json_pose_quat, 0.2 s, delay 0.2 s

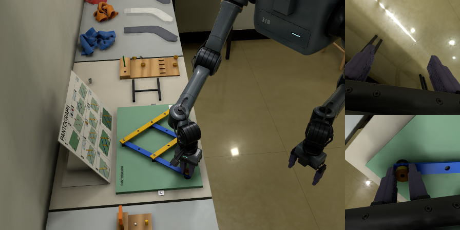R 515 -20 52, 0 0 -100, 41 -91 0, 23. L 242 308 128, 0 0 -100, 0 100 0, 94. Base. Camera 1176 670 1220, -48 -56 -67, -76 65 0
{"right": {"position": [0.515, -0.020, 0.052], "rotation": [0.002, 0.978, 0.208, 0.000], "gripper": 0.023}, "left": {"position": [0.242, 0.308, 0.128], "rotation": [0.000, 0.000, -1.000, 0.000], "gripper": 0.094}, "base": [0.000, 0.000, 0.000]}

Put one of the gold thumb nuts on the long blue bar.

{"right": {"position": [0.515, -0.020, 0.051], "rotation": [0.002, 0.972, -0.235, 0.000], "gripper": 0.000}}
